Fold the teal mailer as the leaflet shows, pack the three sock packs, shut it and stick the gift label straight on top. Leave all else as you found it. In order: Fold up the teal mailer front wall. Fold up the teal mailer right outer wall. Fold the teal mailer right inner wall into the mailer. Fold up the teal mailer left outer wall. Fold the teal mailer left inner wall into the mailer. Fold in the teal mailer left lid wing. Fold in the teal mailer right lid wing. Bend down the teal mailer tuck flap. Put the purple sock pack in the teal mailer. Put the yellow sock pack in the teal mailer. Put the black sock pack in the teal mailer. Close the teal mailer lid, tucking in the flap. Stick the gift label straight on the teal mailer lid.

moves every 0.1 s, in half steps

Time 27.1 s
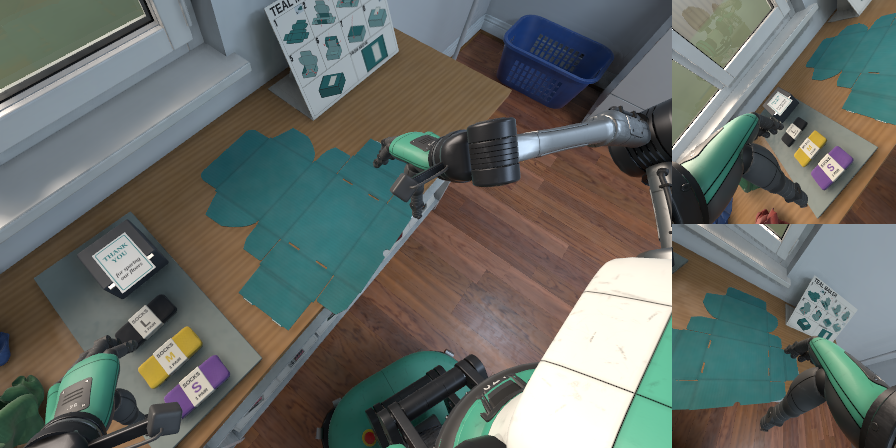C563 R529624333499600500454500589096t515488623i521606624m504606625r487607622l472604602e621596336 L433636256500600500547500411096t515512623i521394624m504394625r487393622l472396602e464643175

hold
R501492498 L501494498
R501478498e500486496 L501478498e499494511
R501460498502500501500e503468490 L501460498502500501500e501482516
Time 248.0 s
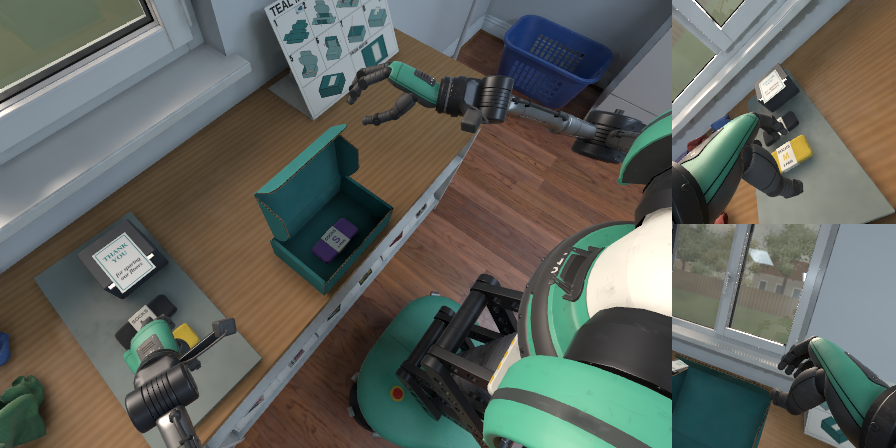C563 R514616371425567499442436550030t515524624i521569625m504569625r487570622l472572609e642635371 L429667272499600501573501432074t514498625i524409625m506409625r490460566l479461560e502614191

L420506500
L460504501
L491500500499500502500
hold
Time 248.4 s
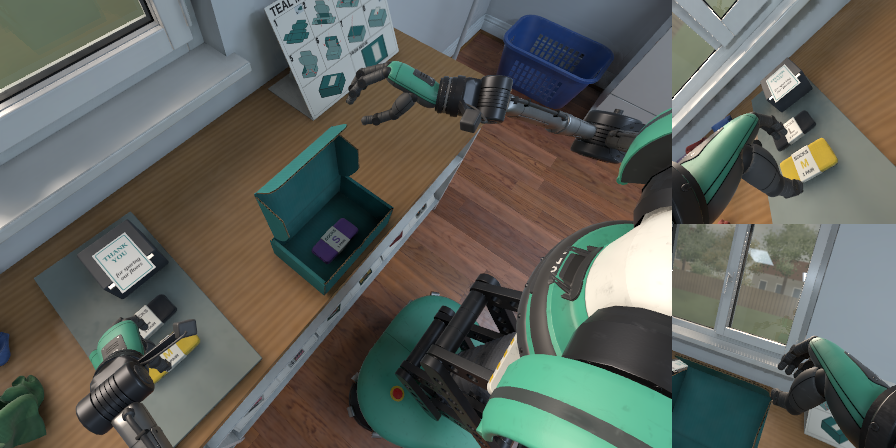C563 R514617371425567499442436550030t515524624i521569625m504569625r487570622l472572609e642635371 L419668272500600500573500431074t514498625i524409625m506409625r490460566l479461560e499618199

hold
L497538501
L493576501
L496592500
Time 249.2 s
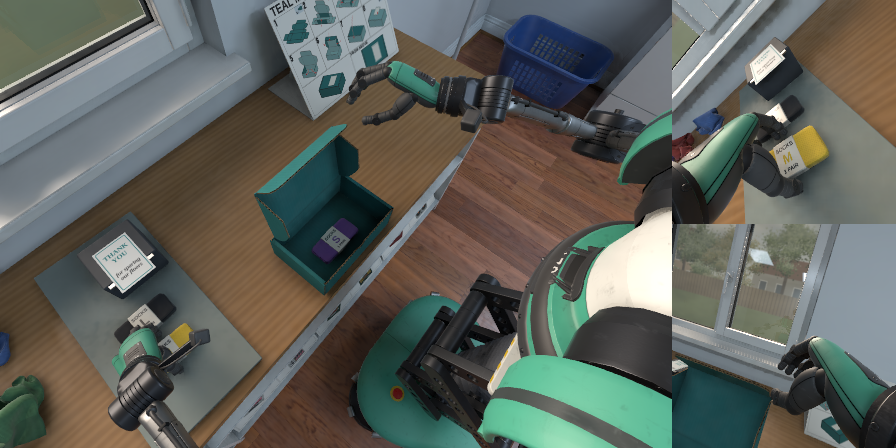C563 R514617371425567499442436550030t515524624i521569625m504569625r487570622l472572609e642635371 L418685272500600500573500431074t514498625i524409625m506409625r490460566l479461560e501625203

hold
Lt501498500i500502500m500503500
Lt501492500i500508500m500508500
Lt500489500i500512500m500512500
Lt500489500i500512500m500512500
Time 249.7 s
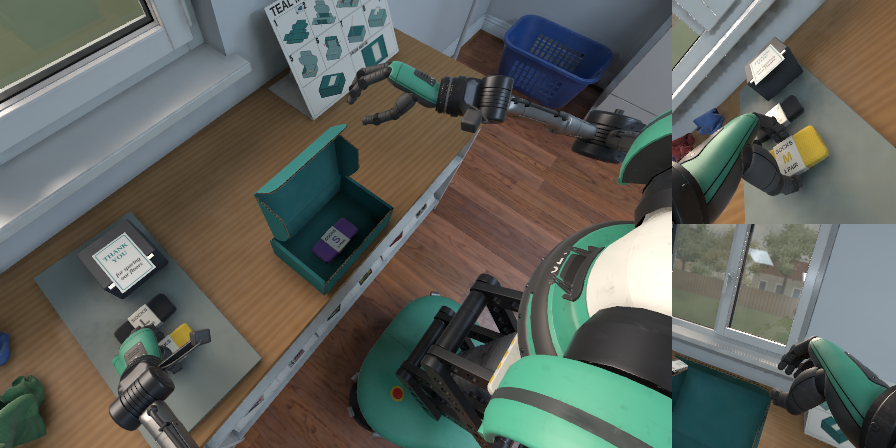C563 R514617371425566499442436550030t515524624i521569625m504569625r487570622l472572609e642635371 L418685272500600500573500431062t515492625i524416626m506414625r490460566l479461560e501625203

Lt500490500i500511500m500512500
Lt500501500i499500500m500505500
Lt500498500i499501500m500501500
Lt501489499i499504499m500503499r500500498l500500498
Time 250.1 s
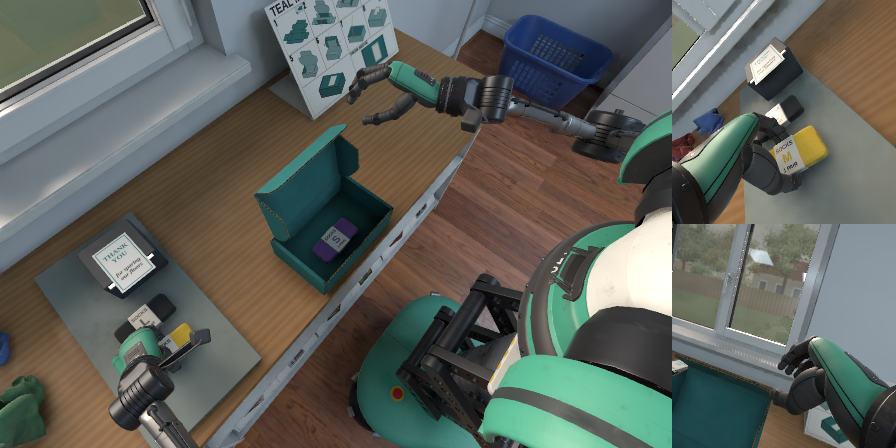C563 R514617371425566499442436550030t515524624i521569625m504569625r487570622l472572609e642635371 L418685272500600500573500431053t515489625i523421626m506421626r490460566l479461560e501625203

Lt501481498i500509499m500507498r500500497
Lt501480497i500510499m500509498l501500497
Lt501479496i499512498m500511497r500500497l501500497
Lt501479496i499512498m500511498r500500497
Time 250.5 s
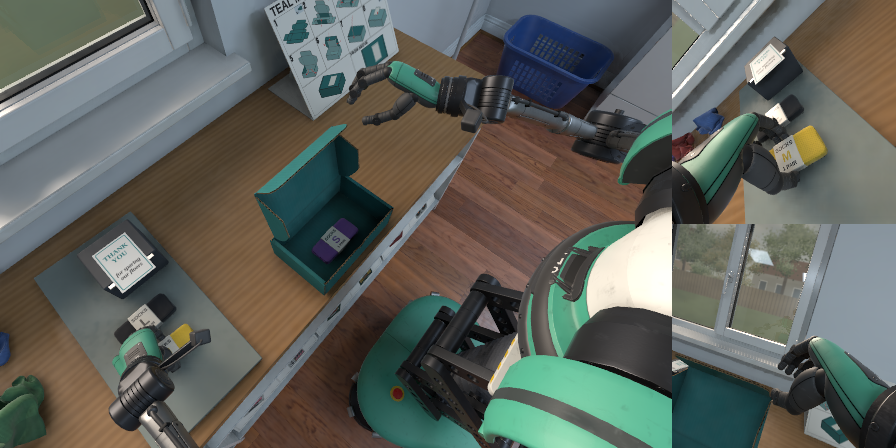C563 R514616371425566499442436550030t515524624i521569625m504569625r487570622l472572609e642635371 L418685272500600500573500431047t515485624i524423625m506422625r490460563l479461557e501625203

Li499513498l500500498
Lr500500497l500500498
Ll500500498
L501494503
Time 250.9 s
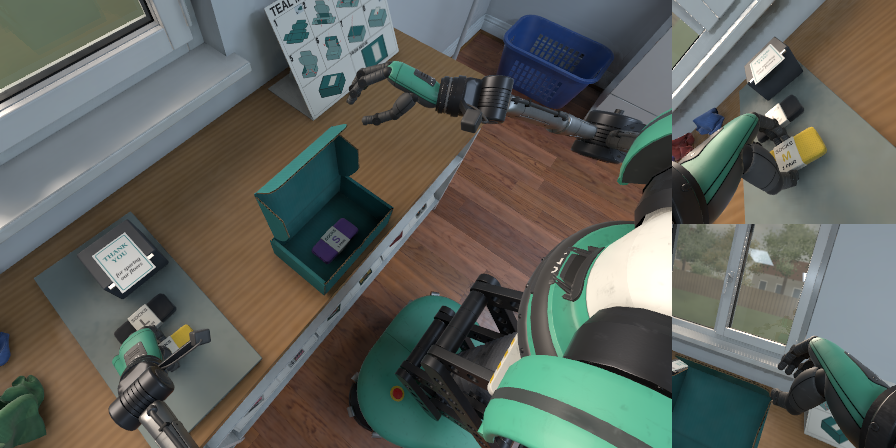C563 R514617371425566499442436550030t515524624i521569625m504569625r487570622l472572609e642635371 L418685272500600500573500431042t515483624i524426625m507425625r490460559l479461554e501625203

L507456508t502482497i499509499r500499498l500499498
L519418516
L545418522502498501500
L573444524504498502500i499509498r500499499l500499499
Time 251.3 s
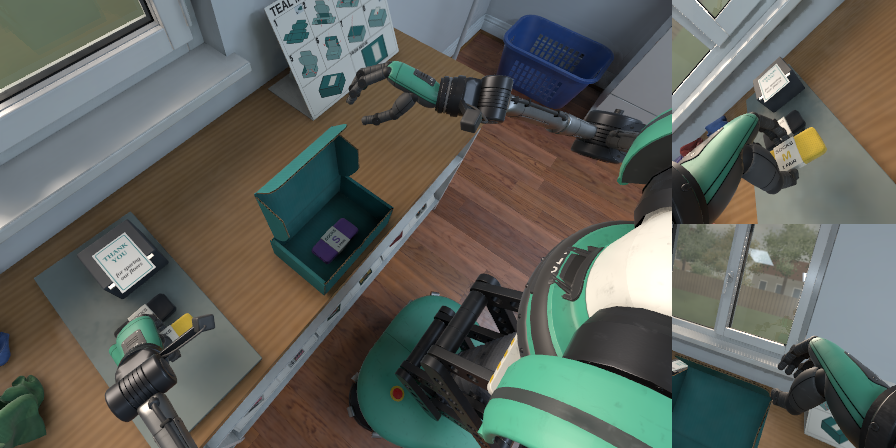C563 R514617371425566499442436550030t515524624i521569625m504569625r487570622l472572609e642635371 L424672276499600501573501432041t515482624i524426625m507426625r490459558l479460552e501621199

L591466519504498502500t502484497i499508498l500499499
L596476513504498502500t502486497m499506498
L599482510504496502500t502487498i499507499r499499499l500499499
L599484510
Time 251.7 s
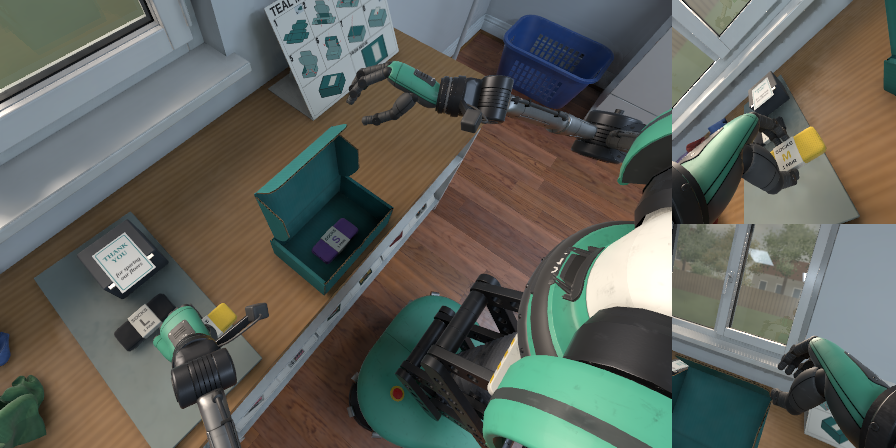C563 R514617371425566499442436550030t515524624i521569625m504569625r487570622l472572609e642635371 L441667279496600503574505433041t516482624i524426625m506426625r490459557l478459551e505613188

L600486514502498501500t501486498r499499499
L599488516502498501500
L598490522504498502500
L595492528
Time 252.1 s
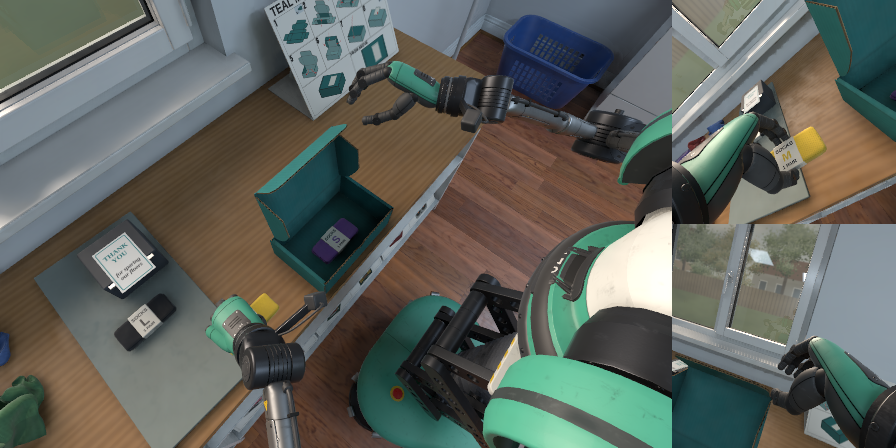C563 R514617371425566499442436550030t515524624i521569625m504569625r487570622l472572609e642635371 L464665284494600505575508435041t516482624i523426625m506426625r490458556l478458551e507609183

L590492539504498502500
L583492549
L573494560
L566494565500500500500
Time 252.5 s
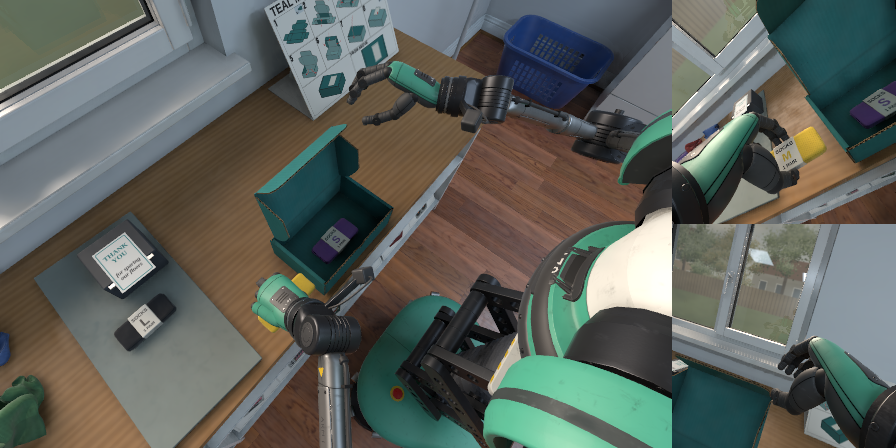C563 R514616371425567499442436550030t515524624i521569625m504569625r487570622l472572609e642635371 L480664294493600505576509435041t516482624i523426625m506426625r490458556l478458551e510622188

L563496568
L561496567
L558496568
L558498568t499486497m500505499r500499500
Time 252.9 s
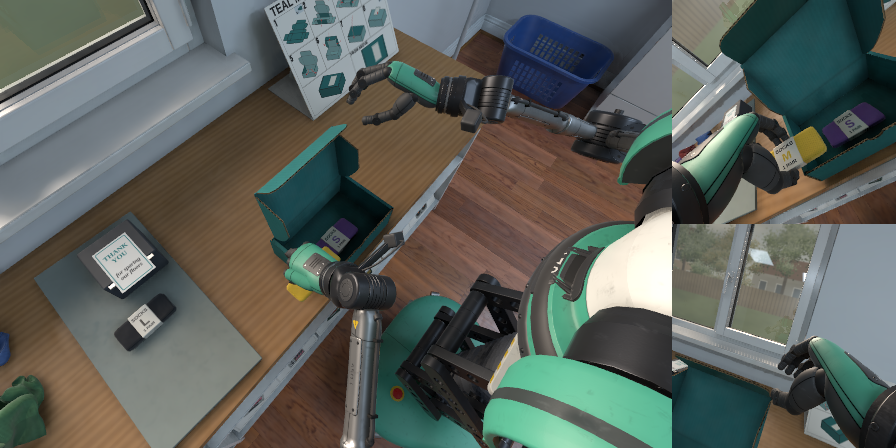C563 R514616371425567499442436550030t515524624i521569625m504569625r487570622l472572609e642635371 L493664308493600505576509435041t516482624i523426625m506426625r490458556l478458551e512637205

L561498567
L558498568501500498500
L543500572500500496500
L527504577496500494500e503518595
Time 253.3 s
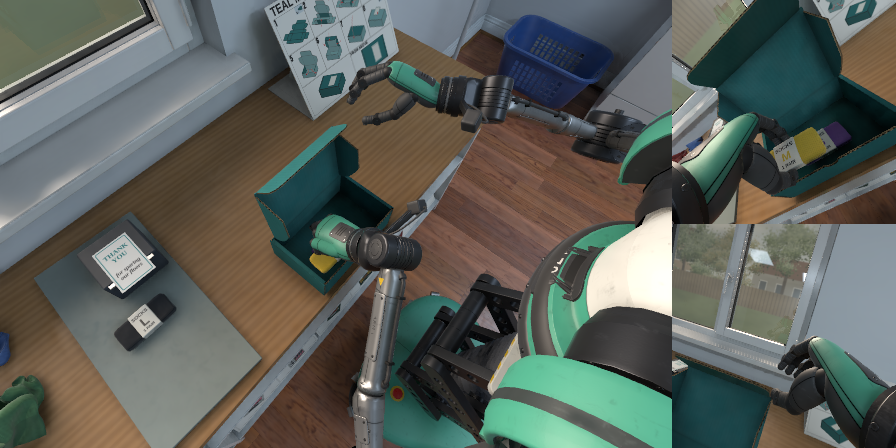C563 R514616371425567499442436550030t515524624i521569625m504569625r487570622l472572609e642635371 L503664323495600505576507435041t514482624i523426625m506425625r490457556l478458551e515646223

L509508582493500492500t502485497i499508498m500507498
L498514579491502491500
L493532552
L491550523499500497500
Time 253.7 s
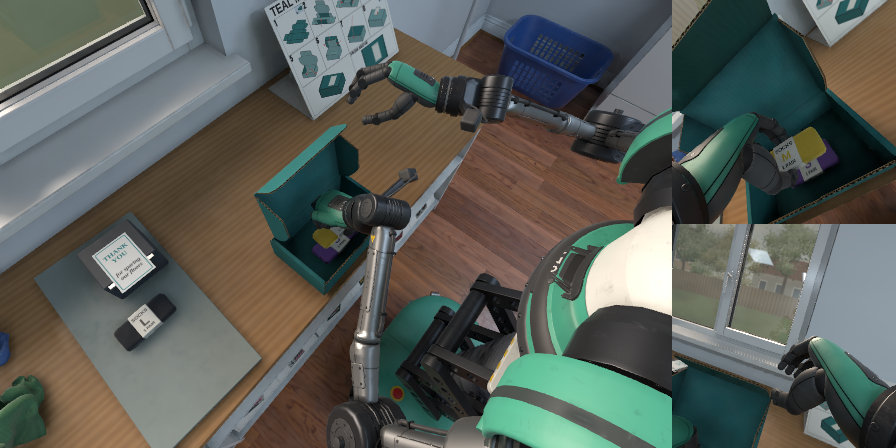C563 R514617371425567499442436550030t515524624i521569625m504569625r487570622l472572609e642635371 L503669336500600499576500435041t515482624i523426625m506426625r490457556l478458551e515647239

L494560504t502483497i499509498m500507498
L497560501
L499556502t502481496i499512498m500510498
L499546502t501485498i500509499m500507499
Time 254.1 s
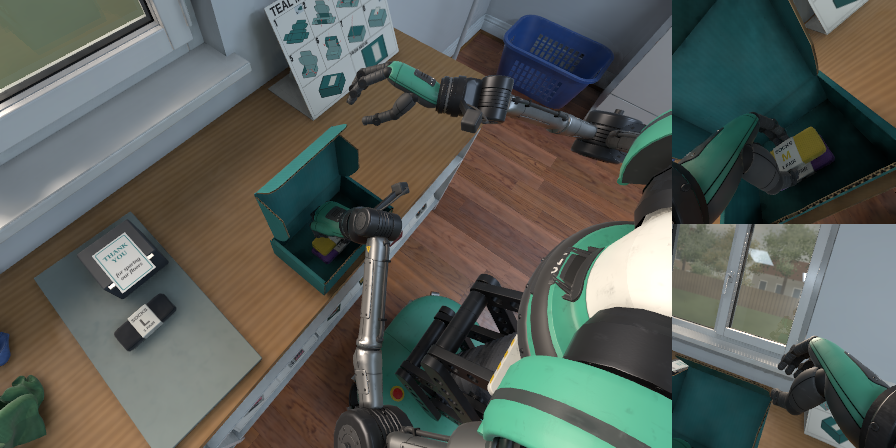C563 R514616371425567499442436550030t515524624i521569625m504569625r487570622l472572609e642635371 L502681337500600500576500435040t515482624i523427625m506426625r490457556l478458551e517649237

L500526500t500495500i500503500m500502500
Lt500501500i500499500m500499500
L501500498t500501500i499498500m500498500
Lt500501500i500497500m500498500
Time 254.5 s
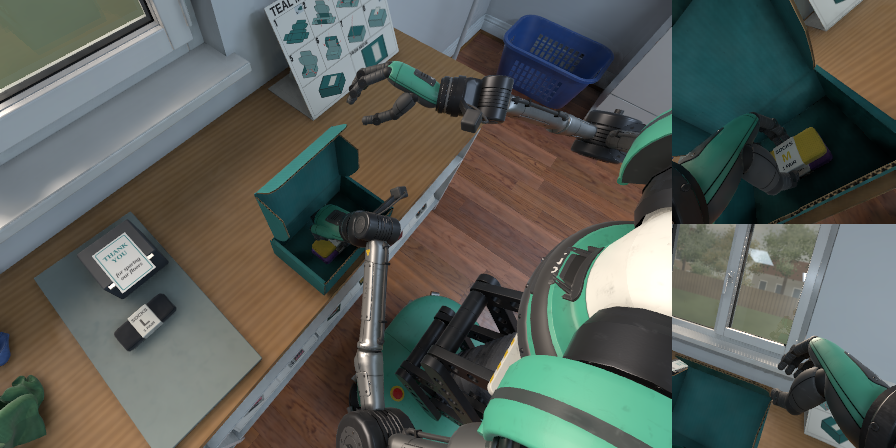C563 R514616371425566499442436550030t515524624i521569625m504569625r487570622l472572609e642635371 L502683337500600500576500435045t514485624i523425625m506424625r490457556l478458551e518650236

Lt500501500i500497500m500497500
Lt500505500i500494500m500494500r500501501l500501501
Lt501511500i500489500m500487500r500500503l500500503
Lm500490500r500501504l500501504
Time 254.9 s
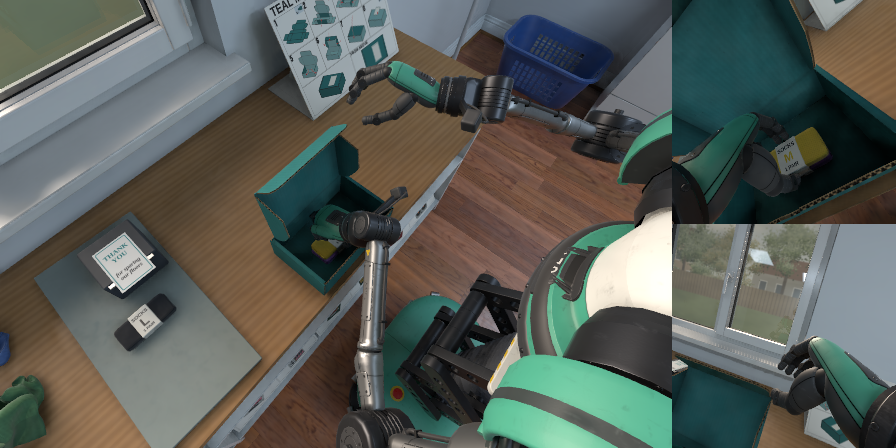C563 R514617371425566499442436550030t515524624i521569625m504569625r487570622l472572609e642635371 L502683337500600500576500435056t515489624i523418625m506418625r490458557l478459552e518650236

Lt500506500r500503504l501502506
Lt500501500m500499500r500502506
Ll501501502
Ll500500502
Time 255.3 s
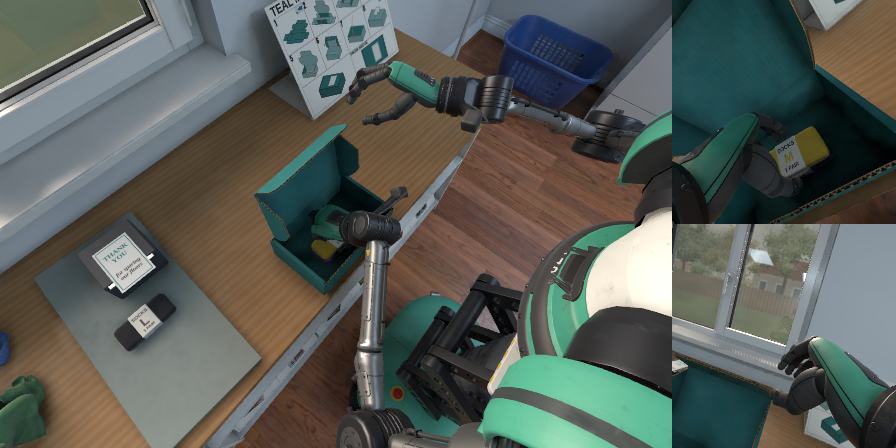C563 R514617371425566499442436550030t515524624i521569625m504569625r487570622l472572609e642635371 L502683337500600500576500435068t515495624i523412625m506412625r490460564l478460558e518650236

Lr500500502
hold
Ll501500501
Lr500500501
L500492500t500503500i500497500m500498500
L498460499i500496500m500497500
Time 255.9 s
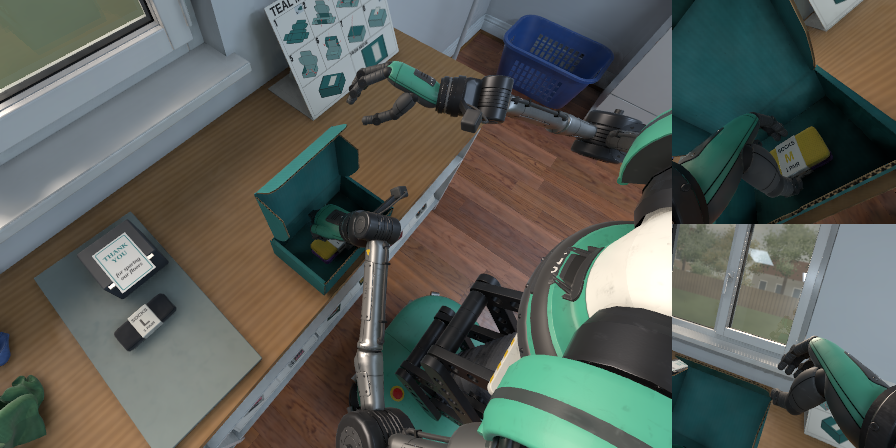C563 R514617371425566499442436550030t515524624i521569625m504569625r487570622l472572609e642635371 L502682337500600500576500435070t515496624i523411625m507411625r490460566l479460559e518650236

L499426497e482488514
L504416495e479486516
L508426488
L509450462503500504500
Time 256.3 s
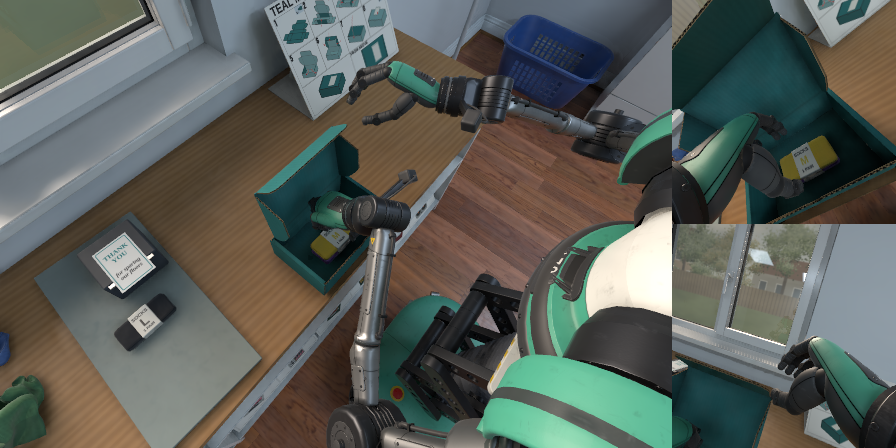C563 R514617371425566499442436550030t515524624i521569625m504569625r487570622l472572609e642635371 L503666335500600501576501435074t515497624i523408625m507409625r490460566l479460559e515647239

L508472433507500508500
L498488417506500510500
L482494416505500507500
L464500423505500504500
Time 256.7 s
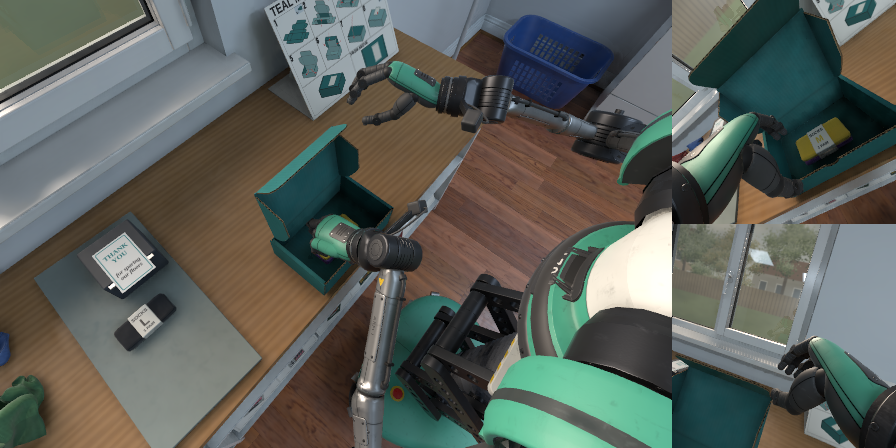C563 R514616371425566499442436550030t515524624i521569625m504569625r487570622l472572609e642635371 L502663319494600506576508435074t515497624i523408625m507409625r490460566l479460559e514646222

L450502429
L441502434e481452415
L439502433498500499500e482442418
L439502433e487438421
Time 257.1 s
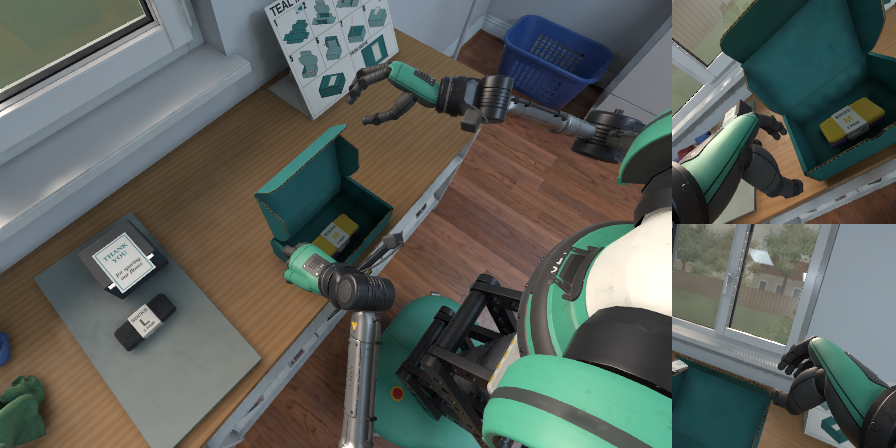C563 R514616371425566499442436550030t515524624i521569625m504569625r487570622l472572609e642635371 L490664305494600506576509435074t515497624i523408625m507409625r490460566l479460559e511637204

L442502432e491432422
L442504432e492424425
L437504432t500497500i500503500m500503500e491412431
L427504434498500499500i500502500m500502500e490404442
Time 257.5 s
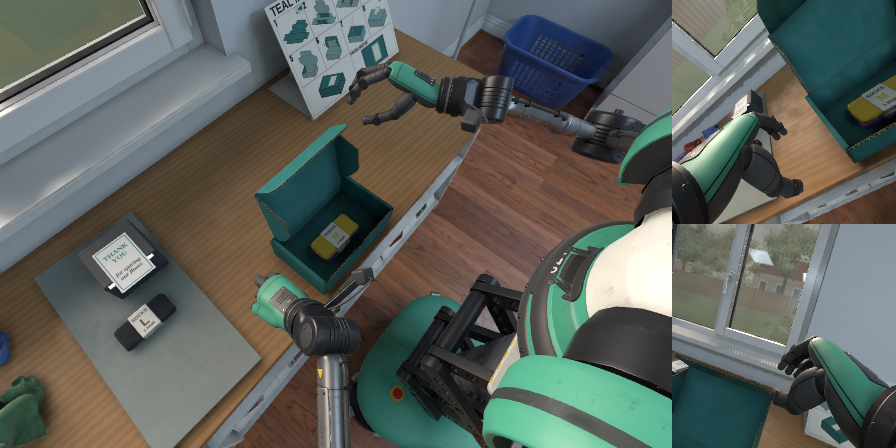C563 R514616371425566499442436550030t515524624i521569625m504569625r487570622l472572609e642635372 L477664291494600506576509435071t515496624i523410625m506410625r490460566l479460559e510621188

L419504437t500490500i500505500m500505499r500500498l500500499e488402456
L409502450t500498500i500501500m500501500r501500500l500501500e485420475
L403502462498500499500t500491500i500505500m500505500r500500498l500500499
L396500477t500503500i501500500m500499501r500500501l500500501
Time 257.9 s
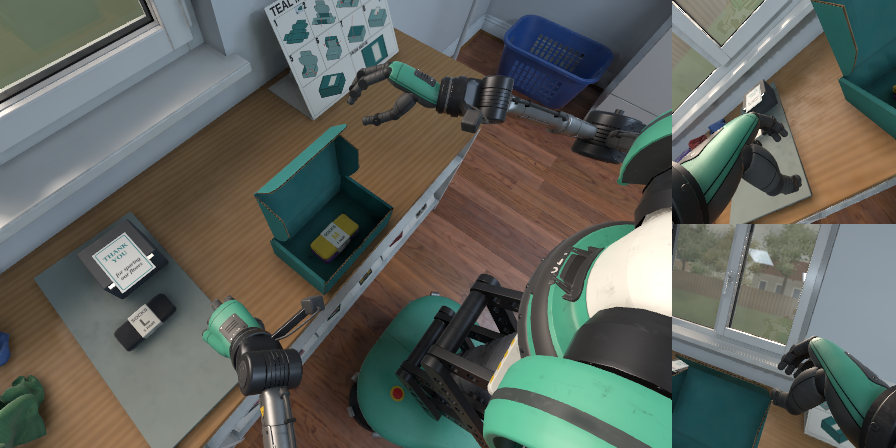C563 R514617371425566499442436550030t515524624i521569625m504569625r487570622l472572609e642635371 L458664281494600505576508435061t515489624i523414625m506414625r490460565l479461559e507605182

L393502487
L393502496498500499500i500498500m500498500
L394502505t500503500
L394500513
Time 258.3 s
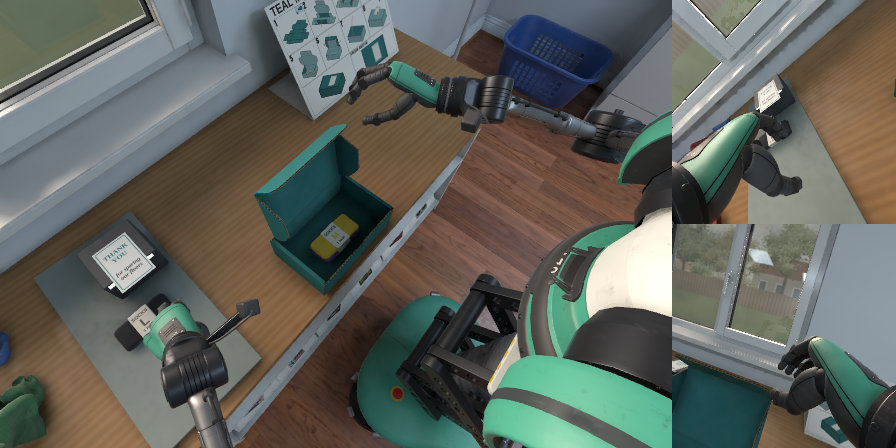C563 R514616371425567499442436550030t515524624i521569625m504569625r487570622l472572609e642635371 L436664280496600505576506435066t515494624i524412625m506412625r490460566l478461560e504613189

L394502518
L395500521497500501500
L397500526
L397500530
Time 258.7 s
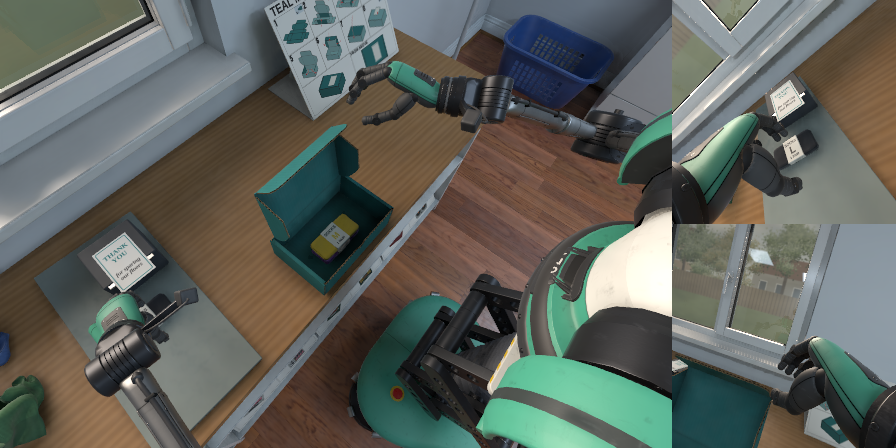C563 R514616371425567499442436550030t515524624i521569625m504569625r487570622l472572609e642635371 L414664283497600504576505435067t515494625i523412625m506412625r490460566l478461560e497621206

L405502532
L440500523
L478500509
hold
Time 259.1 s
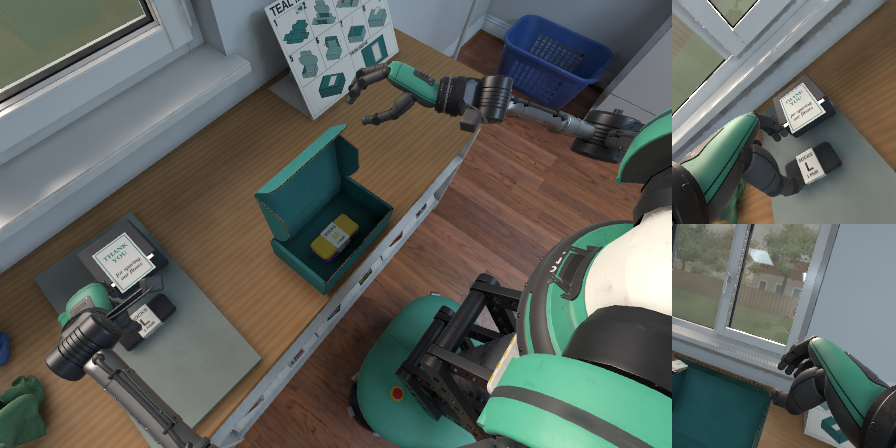C563 R514617371425567499442436550030t515524624i521569625m504569625r487570622l472572609e642635371 L403665287496600504576505435067t515494625i523412625m506412625r490460566l478461560e492621221

L503500499499500502500
L501504498
L495524496
L493548492
